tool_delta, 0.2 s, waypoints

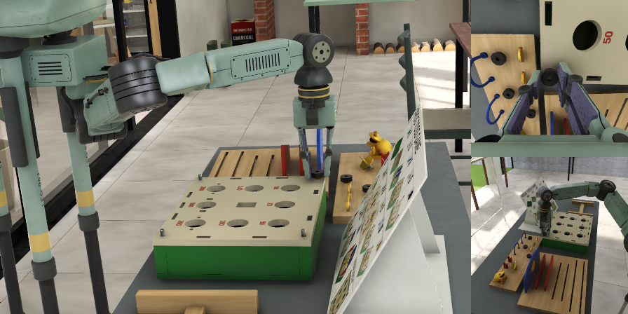R 133 507 1556, 0 100 -1, -99 0 16, 25. Base. Camera 611, -2 29 96, 100 7 0

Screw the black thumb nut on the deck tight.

R499500499500500502475 B500500500
